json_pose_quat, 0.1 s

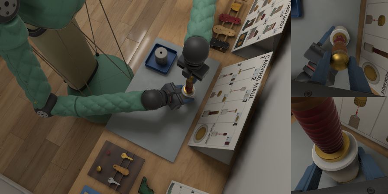R 692 -69 54, 52 64 -57, 77 -63 -1, 59. L 693 -69 226, 0 0 -100, 98 -22 0, 31. Camera 808 -527 1213, -23 29 -93, 89 45 -8
{"right": {"position": [0.692, -0.069, 0.054], "rotation": [0.201, -0.800, -0.379, -0.419], "gripper": 0.059}, "left": {"position": [0.693, -0.069, 0.226], "rotation": [0.002, -0.780, -0.625, 0.000], "gripper": 0.031}}

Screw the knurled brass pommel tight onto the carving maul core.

{"right": {"rotation": [0.202, -0.800, -0.379, -0.419], "gripper": 0.049}, "left": {"rotation": [0.003, -0.810, -0.587, 0.000], "gripper": 0.000}}
